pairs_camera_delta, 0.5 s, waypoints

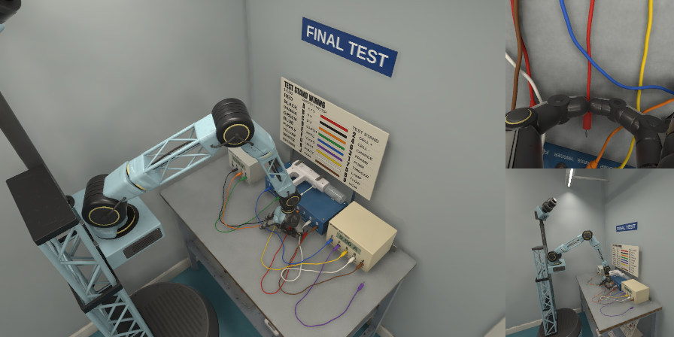R 158 294 1587, 5 69 72, -87 -31 37, 0, tips 0 -13 158, 30 117 163, 0 7 160, -30 118 163. Camera 1326, -4 -72 -69

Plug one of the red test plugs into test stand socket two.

position x=-1 y=-57 z=-64 rotation rx=-0.1 ry=+2.6 rz=+2.2 thumb thumb_x=+0 thumb_y=+7 thumb_z=-4 index index_x=+0 index_y=-15 index_z=+10 middle middle_x=+0 middle_y=-12 middle_z=-7 ring ring_x=+0 ring_y=-15 ring_z=+9
